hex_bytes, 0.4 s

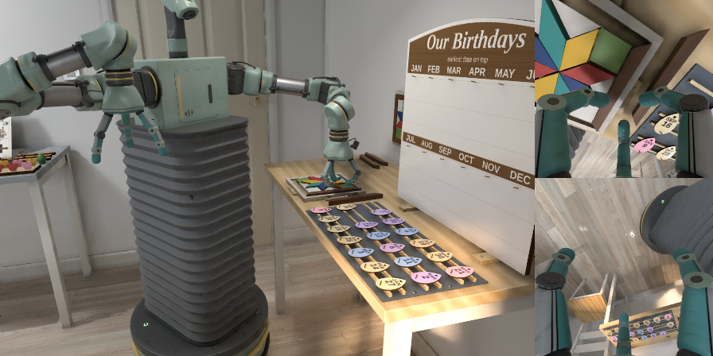R -330 209 893, 0 100 0, 66 0 75, 142, tips 0 -82 147, 71 41 147, -71 41 147. L 214 420 1202, 0 100 2, 95 0 -31, 45, tips 0 31 132, 26 -15 132, -26 -15 133. Base. Camera 468, -1 31 95, 100 4 0

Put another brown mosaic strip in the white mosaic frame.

7FB7FD80280080080000080080080080080080080080080073BA4C8D988F8DE71FAF1800800800800800800800800800800800800
